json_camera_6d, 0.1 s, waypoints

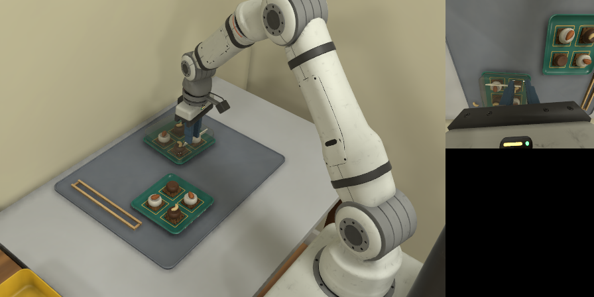R -82 -35 1370, -11 75 66, -53 51 -67, 23. Base. Camera 1774, 7 -76 -65
{"arm": {"position": [-0.082, -0.035, 1.370], "rotation": [0.839, 0.422, -0.342, -0.533, 0.513, -0.673], "gripper": 0.023}, "base": [0.000, 0.000, 0.000]}

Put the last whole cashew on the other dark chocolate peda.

{"arm": {"position": [-0.082, -0.088, 1.416], "rotation": [0.956, 0.274, -0.108, -0.259, 0.608, -0.750], "gripper": 0.023}, "base": [0.000, 0.000, 0.000]}
